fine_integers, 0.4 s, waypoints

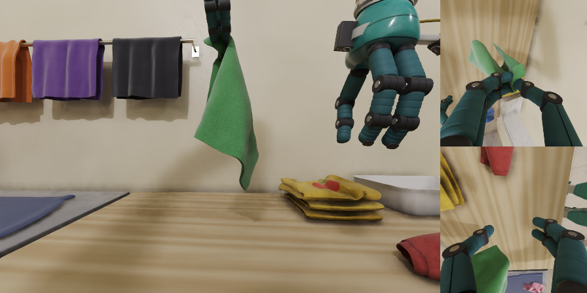R 440 -145 974, 7 13 -99, -100 7 -6, 64, tips 0 -42 146, 12 39 147, -12 39 147. L 536 45 1168, 50 -7 -86, 86 11 49, 0, tips 0 8 144, 12 -8 145, -12 -8 145. Base. Head 6 0. Camera 182 9 956, 100 10 0, 10 -100 0
43997,-14542,97430,-20479,21914,770,6446,0,-4239,14561,1152,3938,14652,-1151,3897,14653,53576,4497,116846,17996,19812,4114,0,0,830,14403,1152,-813,14540,-1151,-831,14523,0,0,0,984,3

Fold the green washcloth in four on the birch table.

44694,-14128,97097,-18784,21455,1607,5591,0,-3879,14563,1151,3845,14651,-1151,3855,14652,53981,4060,116346,15717,21647,3208,0,0,-186,13851,1151,16,14208,-1151,-55,14231,2,-10,-2,984,7
